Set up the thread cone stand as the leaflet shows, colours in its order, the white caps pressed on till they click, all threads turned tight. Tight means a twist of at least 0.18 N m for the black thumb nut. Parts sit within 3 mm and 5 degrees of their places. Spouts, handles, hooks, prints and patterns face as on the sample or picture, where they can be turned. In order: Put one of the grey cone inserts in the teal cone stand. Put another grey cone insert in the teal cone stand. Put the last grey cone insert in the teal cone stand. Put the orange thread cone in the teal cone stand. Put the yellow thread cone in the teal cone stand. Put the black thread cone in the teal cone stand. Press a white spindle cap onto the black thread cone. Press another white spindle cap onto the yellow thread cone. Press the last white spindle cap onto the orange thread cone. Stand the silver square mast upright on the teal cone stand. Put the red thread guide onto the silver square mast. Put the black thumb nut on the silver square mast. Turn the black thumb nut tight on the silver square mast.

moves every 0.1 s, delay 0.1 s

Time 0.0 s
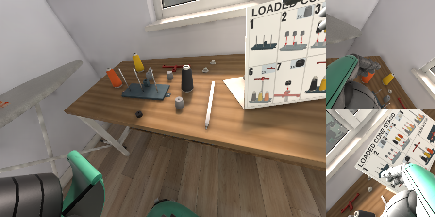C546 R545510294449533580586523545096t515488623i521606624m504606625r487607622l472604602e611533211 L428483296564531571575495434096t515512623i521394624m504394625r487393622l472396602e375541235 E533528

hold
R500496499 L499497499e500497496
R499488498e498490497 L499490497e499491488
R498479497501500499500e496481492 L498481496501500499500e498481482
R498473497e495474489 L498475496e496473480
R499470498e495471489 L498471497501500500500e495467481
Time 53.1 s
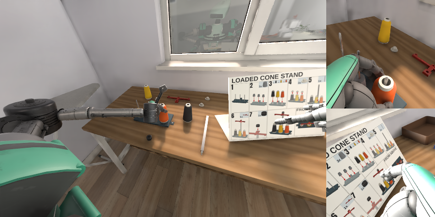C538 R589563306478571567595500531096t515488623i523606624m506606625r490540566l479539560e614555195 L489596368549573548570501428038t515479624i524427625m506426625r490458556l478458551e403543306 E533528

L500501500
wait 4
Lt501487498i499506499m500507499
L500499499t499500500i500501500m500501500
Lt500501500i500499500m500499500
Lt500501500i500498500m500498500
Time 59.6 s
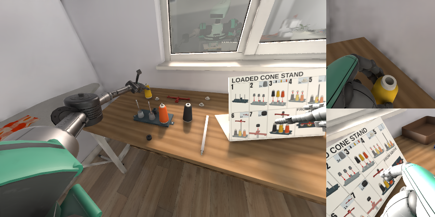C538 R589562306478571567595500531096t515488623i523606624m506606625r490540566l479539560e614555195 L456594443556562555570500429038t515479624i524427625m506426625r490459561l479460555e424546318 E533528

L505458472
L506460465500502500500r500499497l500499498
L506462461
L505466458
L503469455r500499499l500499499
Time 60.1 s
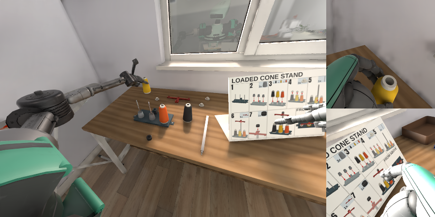C538 R589563306478571567595500531096t515488623i523606624m506606625r490540566l479539560e614555195 L458577430557561555569501428038t515479624i524427625m506426625r490459557l478459552e408540311 E533528

L501472453
L498475452
L498477451500502500500
L499480450
L501483448
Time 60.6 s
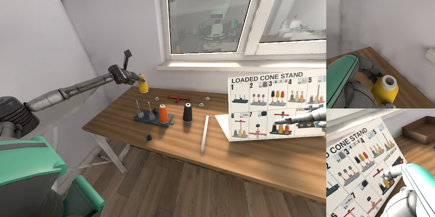C538 R589563306478571567595500531096t515488623i523606624m506606625r490540566l479539560e614555195 L458562403557561554568501427038t515479624i524427625m506426625r490458556l478458551e390536293 E533528

L504486448499500500500
L507490450499499500500e486501477
L511496453e491502482
L515502462500499499500e495503490
L517507474
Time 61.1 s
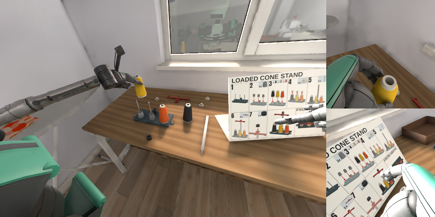C538 R589563306478571567595500531096t515488623i523606624m506606625r490540566l479539560e614555195 L461557380557561555569501428038t515479624i524427625m506426625r490458556l478458551e384536283 E533528

L516508486
L512509496
L507506501
L503503502
hold
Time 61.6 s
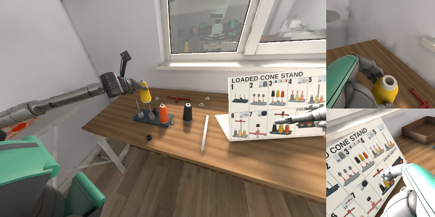C538 R589562306478571567595500531096t515488623i523606624m506606625r490540566l479539560e614555195 L467560373557561555570500428038t515479624i524427625m506426625r490458556l478458551e385536285 E533528

hold
hold
L501501501500500501500
L503502503
L504503504500500502500
L504503504t501476494m501513497r500499499
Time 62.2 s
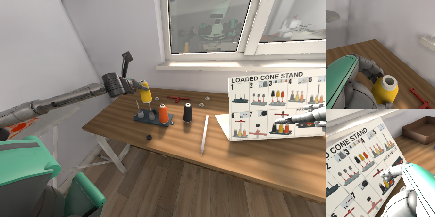C538 R589562306478571567595500531096t515488623i523606624m506606625r490540566l479539560e614555195 L468561374556562555570501428038t515479624i524427625m506426625r490458556l478458551e386536287 E533528

L502503502
L501504500
L500506499
L500509500
L500513500
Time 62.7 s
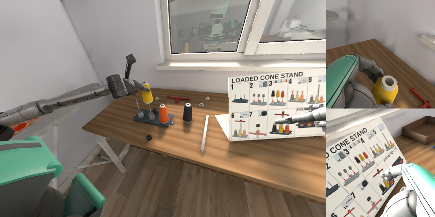C538 R589562306478571567595500531096t515488623i523606624m506606625r490540566l479539560e614555195 L469564375556562555570502428038t514479624i524428625m507426626r490457556l478458551e387536288 E533528

L500517500
L500524500
L500530500
L500533500
L500530500
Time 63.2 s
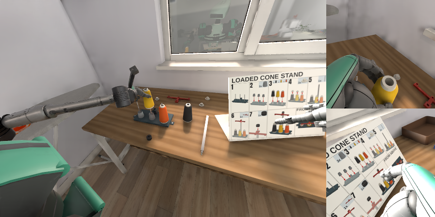C538 R589562306478571567595500531096t515488623i523606624m506606625r490540566l479539560e614555195 L469576375556562555570501428038t514479624i524428625m507426626r490457556l478458551e387536289 E533528

L499523499t503476494
L500515499
L500507499
hold
hold
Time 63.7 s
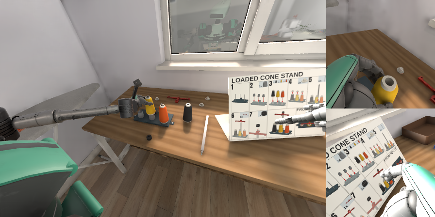C538 R589562306478571567595500531096t515488623i523606624m506606625r490540566l479539560e614555195 L469585375556562555570501428038t514479624i524428625m507426626r490457556l478458551e388537290 E533528

hold
L500504500499500500500
L500510501498500501500
L500514501
L500515501499500500500t504476494
L500515500
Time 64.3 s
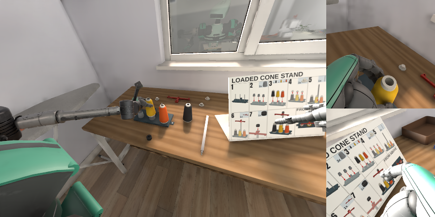C538 R589562306478571567595500531096t515488623i523606624m506606625r490540566l479539560e614555195 L469590375555564554570501428038t515479624i524428625m507426626r490457556l478458551e389538292 E533528

L500515499
L500513499
L500511500
L500507500
hold
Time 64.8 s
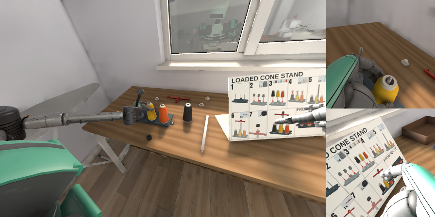C538 R589562306478571567595500531096t515488623i523606624m506606625r490540566l479539560e614555195 L469596375555564554570500428038t516480624i524428625m507426626r490457556l478458551e390538293 E533528

hold
hold
Lt501481496i498509498m499510497
L499500500t500494499i499503499m500503499
Lt500501500i500499500m500499500
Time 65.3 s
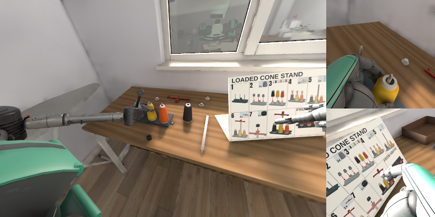C538 R589562306478571567595500531096t515488623i523606624m506606625r490540566l479539560e614555195 L469597375555564554570500428039t517480624i523428625m507426625r490457556l478458551e390539293 E533528

Lt500501500m500498500
L500500500t500501500i500498500m500498500
L499499499t500501500i500497500m500498500
L496495496t499505500i500494500m500495500r500501501l500501501
L493489492t499508500i500492500m500493500r500501502l500500503
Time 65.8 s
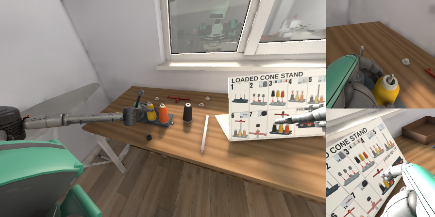C538 R589562306478571567595500531096t515488623i523606624m506606625r490540566l479539560e614555195 L468596375555564553570500428046t517484624i524423625m507422626r490457556l478458551e390538292 E533528

L490478487499500501500t499506500m499494500r500502506l500501503
L491468484t499503500m499497500r500501504l501502506
L499462487499500501500r500503504
L511462493499500501500r500502503l500500503
L526465497498499501500r500501503l500500502
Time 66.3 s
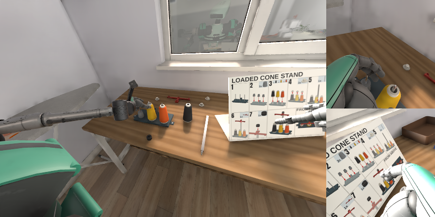C538 R589562306478571567595500531096t515488623i523606624m506606625r490540566l479539560e615555195 L467581369554565553570500428058t515489624i524417625m506417626r490461562l478461558e386535286 E533528

L539470496498499501500r500500502
L549480493499499502500r500500502
L554489489499499501500r500499502l501500501e539504546
L556499486499499501500e545502545
L555505485
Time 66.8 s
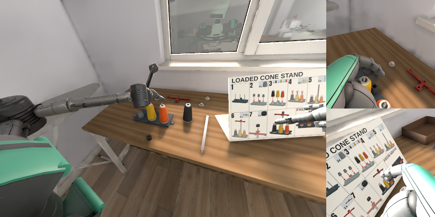C538 R589563306478571567595500531096t515488623i523606624m506606625r490540566l479539560e614555195 L491572365551568552571500430058t515489624i524417625m506417626r490460566l479461559e402537306 E533528

L551517485499500501500
L545525487499501501500
L537528494499502501500
L528525500499502501500e529507513
L518519504
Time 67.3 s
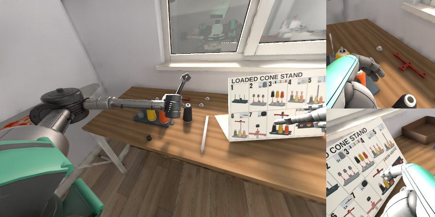C538 R589563306478571567595500531096t515488623i523606624m506606625r490540566l479539560e614555195 L512584360551570550570500429058t515489624i524417625m506417626r490460566l479461560e422542318 E533528

L510512505
L504505503
L501501501
hold
hold
L503505503t500503500i500497500m500497500
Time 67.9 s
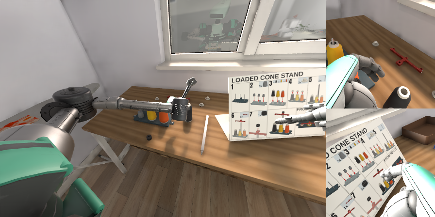C538 R589562306478571567595500531096t515488623i523606624m506606625r490540566l479539560e614555195 L515587361551570550570500428058t515489624i524417625m506417626r490460566l479461560e425543319 E533528

L507511506
L511516509
L514519511
L514520512
L513518512
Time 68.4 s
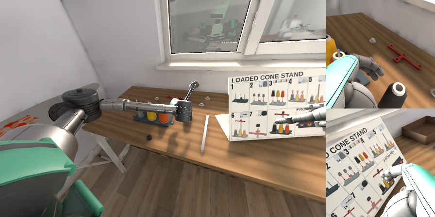C538 R589562306478571567595500531096t515488623i523606624m506606625r490540566l479539560e614555195 L520594365551570550570500428063t515492624i524414625m506414625r490460566l479461560e432547321 E533528

L510514510
L507510507
hold
L501501500
hold
